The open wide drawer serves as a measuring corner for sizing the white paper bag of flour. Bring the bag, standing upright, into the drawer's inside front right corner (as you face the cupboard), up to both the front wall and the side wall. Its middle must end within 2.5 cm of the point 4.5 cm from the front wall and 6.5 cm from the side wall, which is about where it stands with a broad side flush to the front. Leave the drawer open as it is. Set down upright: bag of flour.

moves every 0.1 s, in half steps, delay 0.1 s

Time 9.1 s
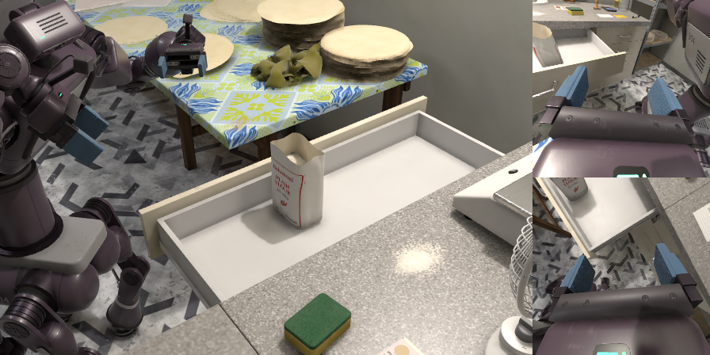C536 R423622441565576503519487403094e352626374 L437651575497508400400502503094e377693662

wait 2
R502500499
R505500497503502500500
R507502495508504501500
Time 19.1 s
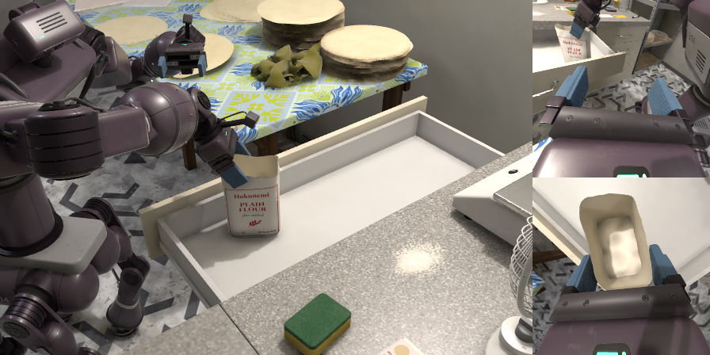C536 R478671486552585502501502400079e423602411 L437651575497507400400502503094e377693662

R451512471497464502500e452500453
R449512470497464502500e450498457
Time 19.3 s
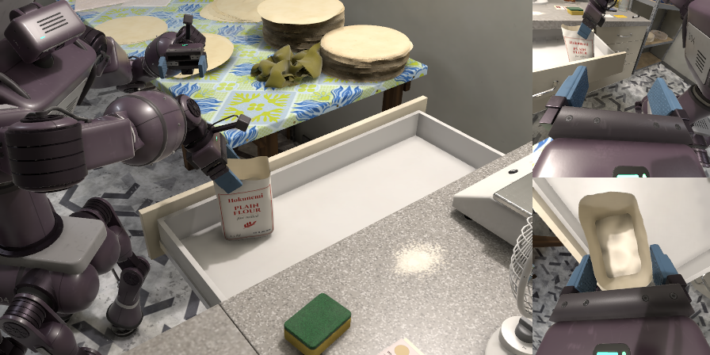C536 R473671484552585509515501401079e418602405 L437651575497507400400501503094e377693662

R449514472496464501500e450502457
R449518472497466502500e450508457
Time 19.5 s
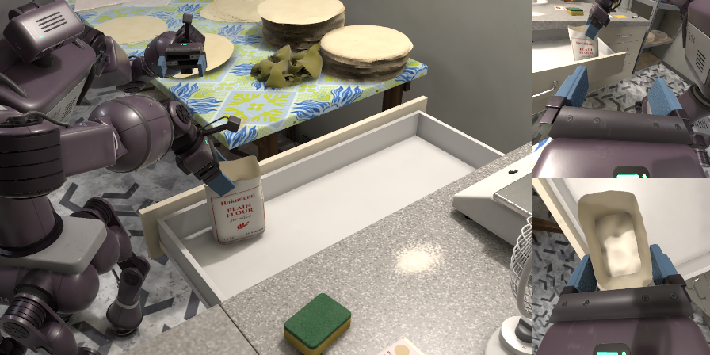C536 R468671482550585516529501404079e413602400 L436651575497507400400502503094e377693662

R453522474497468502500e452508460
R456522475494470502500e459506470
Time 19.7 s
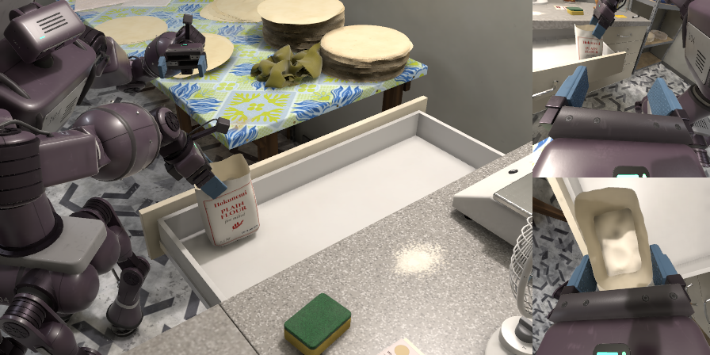C536 R462671480548585523541502409079e407602396 L437651575497507400400501503094e377693662

R465522478494476502500e468504479
R475520481497484502500e475502486
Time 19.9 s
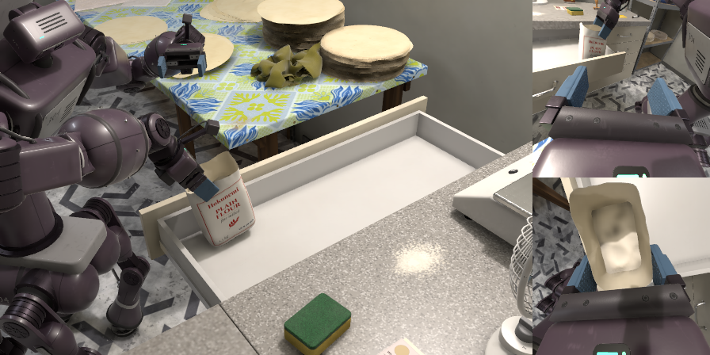C536 R457672478545585528552501414078e402602392 L436651575497507400400502503094e377693662

R490516485496494501500e490504492
Re502504499
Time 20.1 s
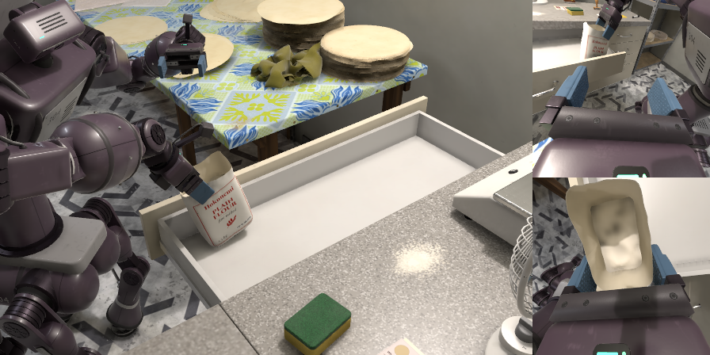C536 R455673477543585531556502417078e398602390 L436651575497507400400502503094e377693662

hold
R505510494
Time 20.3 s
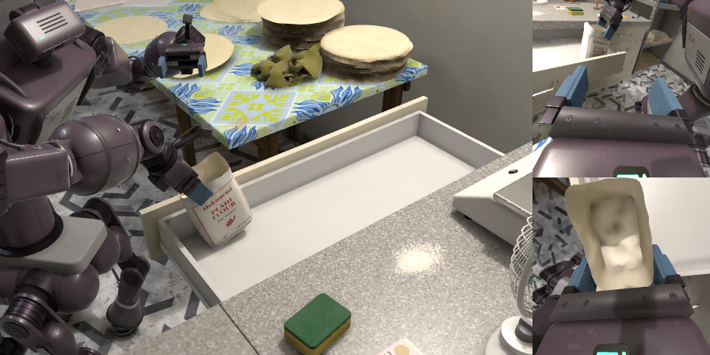C536 R454673477542585532557502418078e397603390 L437651575497507400400501503094e377693662

R503508493
R502496496492502506500
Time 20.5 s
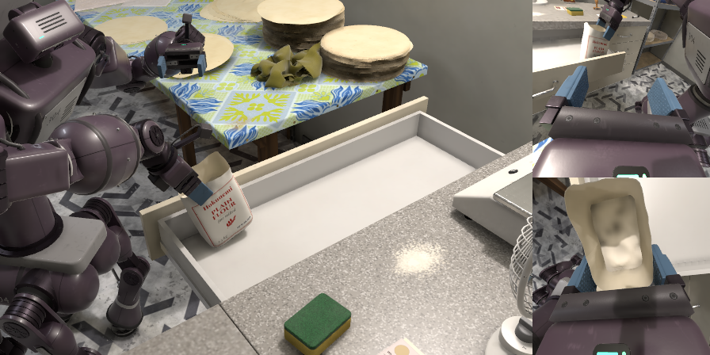C536 R454673477543585531557501418078e398603390 L436651575497507400400502503094e377693662

R499486498491502511500
R497482500489502515500
